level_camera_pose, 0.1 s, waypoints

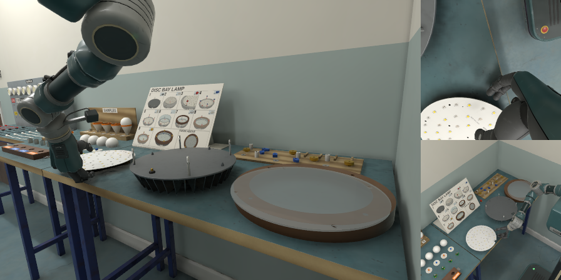R -371 196 702, -2 39 92, 1 92 -39, 58, tips 15 11 124, 24 84 125, 7 84 125, -10 40 66, -22 39 60. Base. Camera 249, -1 21 98, 100 5 0
R407549425498539592501592461058t500500500i500500500m500500500r500500500l500500500 B500500500

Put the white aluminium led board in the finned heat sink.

R407550428499540592501592460059t500499500i500501500m500501500r500500501l501500500
